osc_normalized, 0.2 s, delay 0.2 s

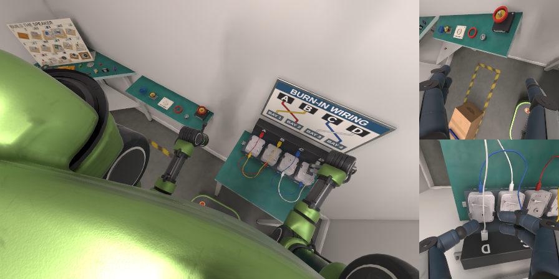R 490 -338 196, 14 14 -98, -1 99 14, 30, tips 0 -24 129, 12 23 131, -12 23 131. L 416 290 181, 37 51 -77, 19 -86 -48, 126, tips 0 75 145, 12 -74 147, -12 -74 147. Base. Camera 87 27 998, 38 20 -90, 46 -89 0

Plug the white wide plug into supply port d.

[-0.221, 0.088, 0.011, -0.109, -0.205, -0.057, 0.52, 0.000, 0.000, 0.000, 0.000, 0.000, 0.000, 0.000, 0.000, 0.000, 0.001, 0.002, -0.001, 0.000, 0.000, 0.000, -1.00, 0.000, 0.000, 0.000, 0.000, 0.000, 0.000, 0.000, 0.000, 0.000, 0.000, 0.000, 0.000]
